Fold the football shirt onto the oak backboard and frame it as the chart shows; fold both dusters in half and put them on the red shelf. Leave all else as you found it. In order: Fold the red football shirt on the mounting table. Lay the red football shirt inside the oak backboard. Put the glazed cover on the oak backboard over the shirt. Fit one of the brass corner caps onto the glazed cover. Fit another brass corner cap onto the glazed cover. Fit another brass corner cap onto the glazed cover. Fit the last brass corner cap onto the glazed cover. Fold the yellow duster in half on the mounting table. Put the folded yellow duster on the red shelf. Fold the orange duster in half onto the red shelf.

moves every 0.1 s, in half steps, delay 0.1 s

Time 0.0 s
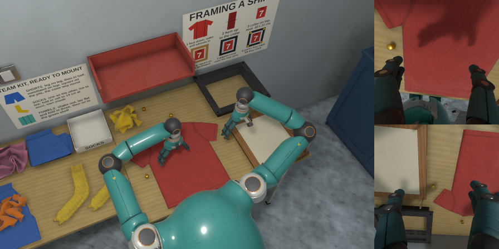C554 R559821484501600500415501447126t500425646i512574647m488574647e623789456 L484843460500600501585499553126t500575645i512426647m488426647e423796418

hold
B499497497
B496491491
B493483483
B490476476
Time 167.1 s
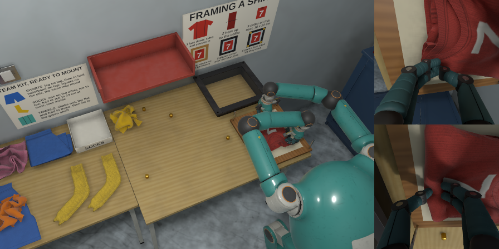C554 R601861530500600500541500409016t500483645i512516647m488516647e674807516 L631861497492598519460479589000t500500642i512500644m488499645e566792465

R500474500 L500476500
R500472500m500499500 L500474500m500516491
R501472502m500499500 L498474501
R502470503 L494474502497498500500i500513493
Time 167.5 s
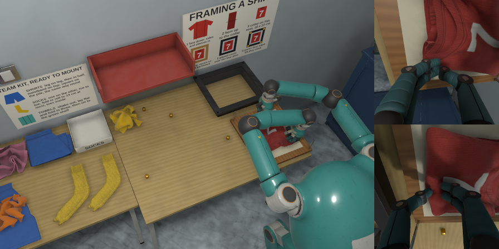C554 R602856530500600500541500409016t500483645i512516647m488517647e674805516 L631857497492598519460480589000t500500642i512500644m488499645e566790464

R505470506 L486472498t500490495i500508496m500510495
R506468508 L476472495497500500500t500502500i500498500m500499499
R510466513 L465472494496500498500t500512503i500490502m500490501
R512466516 L452470493496500498500t500510504i500492502m500493501
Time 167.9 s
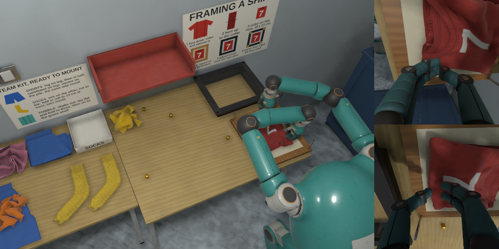C554 R603849531500600500541500409015t500483645i512516647m488516647e674801516 L628851496492598517459481589000t500501642i512498645m488498646e563787462

R517468520 L446470491496500498500t500513504i500490502m500490502
R518468521 L443472491496500498500t500507502m500494501
R518470524 L443474491493500498500t500506500i500494500m500494500
R517472522 L446474491492500499500t500503500
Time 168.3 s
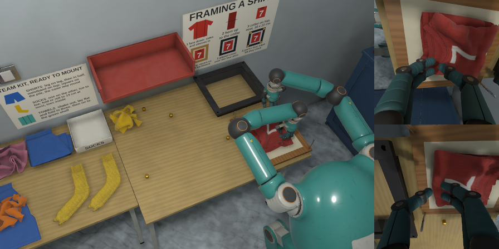C554 R606842535500600500541500409015t500483645i512516647m488516647e676798516 L617844494494599514459485590008t500513646i512489647m488488647e553785456

R517474522e512480499 L451476492492498496500t500504500i500496500m500496500e466490468
R518476524 L454478492492498496500t500503500i500496500m500496500
R517480522 L454480492493500498500t500503500
R516484521 L460482493493500498500t500503500i500496500m500497500
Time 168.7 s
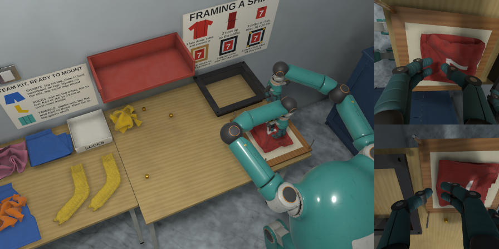C554 R609837539500600500541500409015t500483645i512516647m488516647e678794516 L607839493496600509458490590016t500517646i512484647m488484647e545784449

R514486519 L462486493493500498500
R514488519 L465488494493500498500t500502500m500497500
R513490518 L471490494493500498500m500498500
R511492514 L474490495t500502500i500499500m500498500
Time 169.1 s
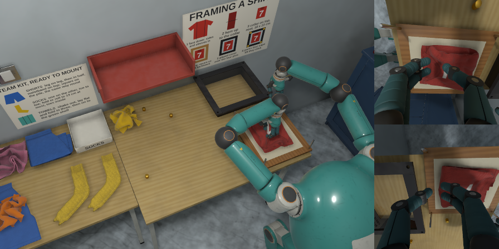C554 R613833544500600500541500409015t500483645i512516647m488516647e679793516 L597835491499600503458496591023t500521646i512480647m488481647e539784444

R510492513 L476492495497500500500i500499500
R508494511 L479494496496500498500
R505496506 L487498500
R502500503 L496500501
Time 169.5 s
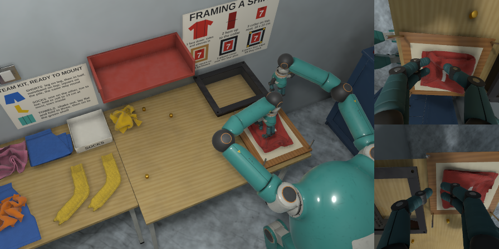C554 R616831547500600500541500409015t500483645i512516647m488516647e680792516 L592833489500600500458500591026t500522646i512479647m488479647e537784441

hold
hold
B501500500
B508503500
